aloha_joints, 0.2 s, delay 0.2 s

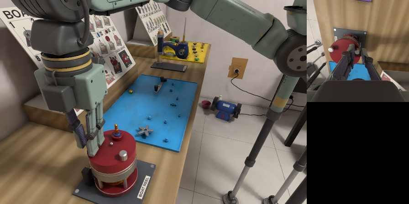R joints 15 115 -96 84 -65 87 166, 723 271 135, 0 0 -100, 99 -16 0, 18. Torso joints 618. Camera 586 512 387, 5 -84 -55, -100 -6 1
[0.256, 1.998, -1.670, 1.461, -1.138, 1.523, 2.902, 0.15, 0.618]

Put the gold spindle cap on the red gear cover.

[0.280, 1.999, -1.587, 1.442, -1.147, 1.606, 2.779, 0.15, 0.618]
